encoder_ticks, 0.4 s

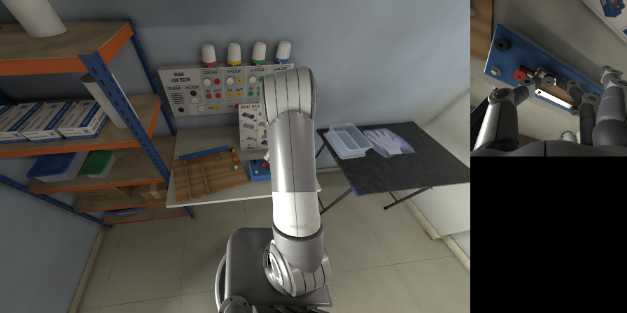R joints -17 36 -28 108 12 48 16, 577 -54 951, 0 -1 -100, 59 -80 0, 26, tips 0 -25 176, 30 101 173, 0 24 178, -30 100 174. Torso joints 821. Base. Camera 15 158 1683, 61 1 -79, 2 -100 0
1853,2462,1725,3280,2182,2599,2225,26,0,-25,176,30,101,173,0,24,178,-30,100,174,821,0,0,2048

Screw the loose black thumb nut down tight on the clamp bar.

1869,2463,1743,3279,2172,2590,2180,31,0,-28,176,30,123,158,0,26,178,-30,123,159,821,0,0,2048
